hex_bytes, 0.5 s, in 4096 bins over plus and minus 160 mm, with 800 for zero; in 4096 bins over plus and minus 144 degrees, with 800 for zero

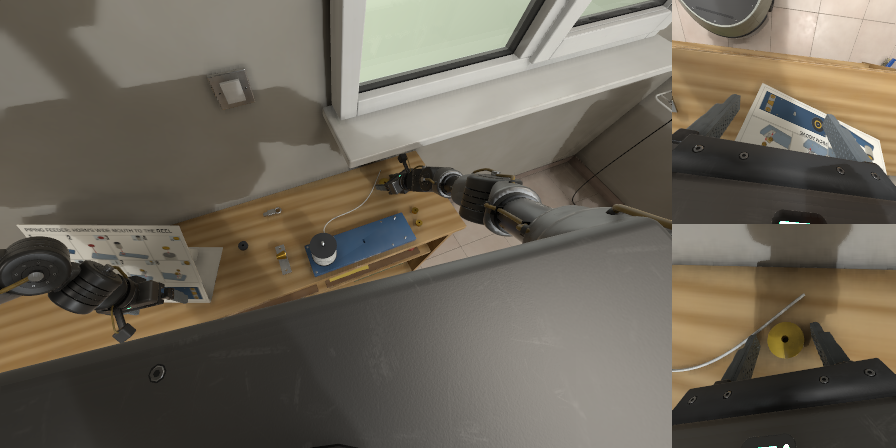R 198 833 599, -42 75 51, 77 0 64, 68. L -452 670 101, 0 100 0, -97 0 -24, 110. Base. Camera 850, 0 90 44, 100 0 0

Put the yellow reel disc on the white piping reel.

7F98007FF800800800AEB800800800800800800000800800800
